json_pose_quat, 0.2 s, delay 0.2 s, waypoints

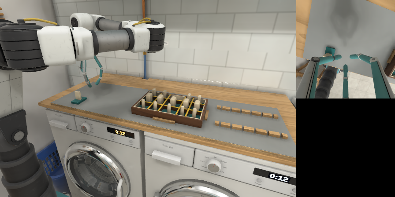R 398 -72 113, 0 -1 -100, -21 -98 1, 33, tips 0 -23 200, 20 11 199, -20 11 199. Base. Camera -274 -678 427, 83 36 -43, 39 -92 -2
{"arm": {"position": [0.398, -0.072, 0.113], "rotation": [0.004, 0.995, -0.103, 0.002], "gripper": 0.033, "thumb": [0.000, -0.023, 0.200], "index": [0.020, 0.011, 0.199], "middle": [-0.020, 0.011, 0.199]}, "base": [0.000, 0.000, 0.000]}

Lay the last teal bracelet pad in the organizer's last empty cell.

{"arm": {"position": [0.365, 0.012, 0.100], "rotation": [-0.001, 1.000, 0.024, 0.001]}}
